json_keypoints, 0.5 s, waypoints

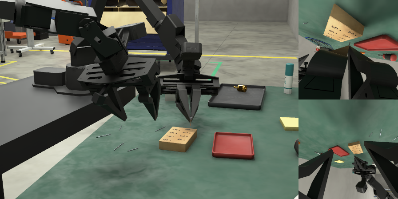R 493 -21 935, 21 48 -85, -98 12 -17, 66. L 523 183 875, 36 -74 -57, 89 46 -4, 1. Camera 820 -691 1162, -40 88 -26, 91 41 -1
{"right": {"points": [467.5, -78.6, 1037.6, 534.6, -26.3, 942.7, 450.5, -15.8, 927.9]}, "left": {"points": [480.5, 272.3, 942.8, 532.5, 188.1, 874.1, 514.1, 178.6, 875.0]}}

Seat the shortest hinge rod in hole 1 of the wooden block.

{"right": {"points": [467.2, -78.3, 1037.8, 534.6, -26.4, 942.9, 450.6, -15.9, 927.9]}, "left": {"points": [482.4, 281.4, 934.7, 533.4, 196.7, 865.9, 515.5, 187.8, 866.5]}}
